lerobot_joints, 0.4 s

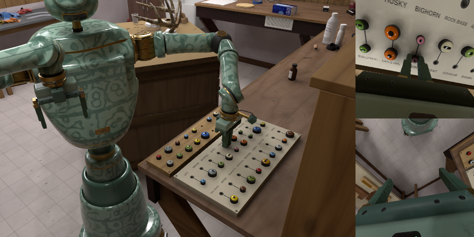R joints 116 38 -85 127 -105 116 -128, 324 -127 236, 0 0 -100, 0 100 0, 110. L joints 102 70 -116 102 -115 83 31, 430 408 15, 0 -1 -100, 41 -91 0, 16. Torso joints 378. Base. Camera 1139 -138 699, -76 36 -54, 45 89 -3
{"right_j1.pos": 115.5, "right_j2.pos": 38.5, "right_j3.pos": -84.9, "right_j4.pos": 126.9, "right_j5.pos": -105.0, "right_j6.pos": 115.7, "right_j7.pos": -128.5, "right_grip.pos": 100, "left_j1.pos": 102.2, "left_j2.pos": 70.1, "left_j3.pos": -116.1, "left_j4.pos": 101.7, "left_j5.pos": -115.2, "left_j6.pos": 83.4, "left_j7.pos": 31.1, "left_grip.pos": 14, "t1.pos": 377.8, "forward.pos": 0.0, "left.pos": 0.0, "turn_left.pos": 0.0}

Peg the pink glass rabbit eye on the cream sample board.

{"right_j1.pos": 115.5, "right_j2.pos": 38.5, "right_j3.pos": -84.9, "right_j4.pos": 126.9, "right_j5.pos": -105.0, "right_j6.pos": 115.7, "right_j7.pos": -128.4, "right_grip.pos": 100, "left_j1.pos": 102.2, "left_j2.pos": 70.0, "left_j3.pos": -116.2, "left_j4.pos": 101.7, "left_j5.pos": -115.2, "left_j6.pos": 83.4, "left_j7.pos": 31.1, "left_grip.pos": 43, "t1.pos": 377.7, "forward.pos": 0.1, "left.pos": -0.1, "turn_left.pos": 0.0}
